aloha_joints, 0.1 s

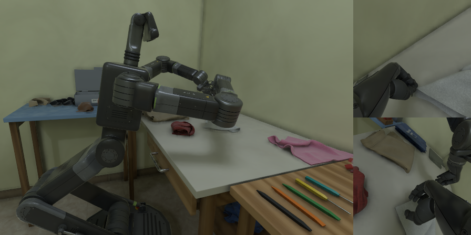R joints 90 13 -74 91 93 -68 -21, 452 108 865, 0 1 -100, -10 100 1, 29, tips 15 24 124, 21 69 125, 4 68 125, -13 69 122, -27 71 110. L joints 130 55 -124 112 64 -69 86, 550 296 865, 0 0 -100, -92 -40 0, 0, tips 14 -45 123, 21 -49 125, 4 -48 125, -13 -47 122, -28 -49 110. Torso joints 172. Base. Camera 105 -900 1139, 17 95 -26, 99 -17 4
[2.265, 0.959, -2.162, 1.951, 1.115, -1.199, 1.498, 0.00, 0.014, -0.045, 0.123, 0.021, -0.049, 0.125, 0.004, -0.048, 0.125, -0.013, -0.047, 0.122, -0.028, -0.049, 0.110, 1.579, 0.230, -1.293, 1.591, 1.627, -1.186, -0.372, 0.30, 0.015, 0.024, 0.124, 0.021, 0.069, 0.125, 0.004, 0.068, 0.125, -0.013, 0.069, 0.122, -0.027, 0.071, 0.110, 0.172, 0.000, 0.000, 0.000]

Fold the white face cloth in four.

[2.265, 0.959, -2.162, 1.951, 1.115, -1.198, 1.498, 0.00, 0.019, -0.073, 0.108, 0.019, -0.031, 0.117, 0.005, -0.040, 0.120, -0.013, -0.047, 0.122, -0.027, -0.049, 0.110, 1.580, 0.187, -1.286, 1.509, 1.708, -1.253, -0.560, 0.30, 0.015, 0.024, 0.124, 0.021, 0.069, 0.126, 0.004, 0.068, 0.125, -0.013, 0.069, 0.122, -0.027, 0.071, 0.110, 0.172, 0.000, 0.000, 0.000]
